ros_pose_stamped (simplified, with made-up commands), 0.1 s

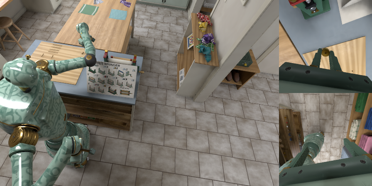R 341 -331 273, 0 -1 -100, 0 -100 1, 110. L 313 585 221, 0 1 -100, -71 -70 0, 24. Base. Camera 561 -538 1219, 14 53 -84, 99 -12 9
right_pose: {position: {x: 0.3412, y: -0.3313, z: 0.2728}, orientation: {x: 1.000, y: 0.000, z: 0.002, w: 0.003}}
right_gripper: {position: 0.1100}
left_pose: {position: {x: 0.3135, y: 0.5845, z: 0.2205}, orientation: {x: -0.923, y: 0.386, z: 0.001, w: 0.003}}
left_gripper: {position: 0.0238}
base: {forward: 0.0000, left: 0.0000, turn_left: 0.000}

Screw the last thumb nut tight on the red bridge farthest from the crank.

right_pose: {position: {x: 0.3412, y: -0.3314, z: 0.2727}, orientation: {x: 1.000, y: 0.000, z: 0.002, w: 0.002}}
left_pose: {position: {x: 0.3582, y: 0.5669, z: 0.2303}, orientation: {x: -0.855, y: 0.519, z: 0.000, w: 0.003}}
left_gripper: {position: 0.0000}
base: {forward: -0.0002, left: 0.0001, turn_left: 0.000}
